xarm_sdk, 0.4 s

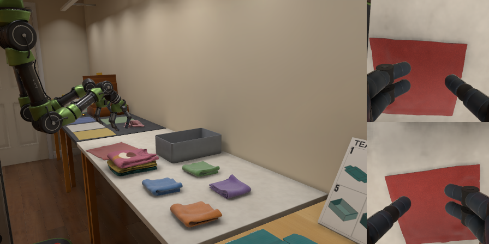R 540 -57 168, 5 -1 -100, -99 -13 -5, 39, tips 0 -29 146, 12 28 147, -12 28 147. L 509 168 167, 5 0 -100, 98 19 5, 40, tips 0 29 145, 12 -28 147, -12 -28 147. Base. Camera 57 -1664 538, 47 86 -21, 88 -48 -3
right.set_servo_cartesian([539.6, -57.3, 167.7, -177.0, -0.8, -82.7])
right.set_gripper_position(265)
right.move_thumb(0.0, -28.8, 145.9)
right.move_index(11.5, 27.7, 146.9)
right.move_middle(-11.5, 27.7, 146.8)
left.set_servo_cartesian([509.4, 168.4, 167.5, 177.3, 0.6, 100.9])
left.set_gripper_position(266)
left.move_thumb(0.0, 28.8, 145.4)
left.move_index(11.5, -28.1, 146.9)
left.move_middle(-11.5, -27.6, 146.8)
base.move(0.0, 0.0, 0.0)

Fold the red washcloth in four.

right.set_servo_cartesian([540.3, -51.1, 117.1, -178.4, -0.6, -81.4])
right.set_gripper_position(264)
right.move_index(11.5, 27.8, 146.9)
right.move_middle(-11.5, 27.1, 146.7)
left.set_servo_cartesian([506.2, 166.6, 116.0, 178.4, 0.4, 100.6])
left.set_gripper_position(265)
left.move_index(11.5, -28.2, 146.9)
left.move_middle(-11.5, -27.7, 146.8)
base.move(0.0, -0.1, 0.0)
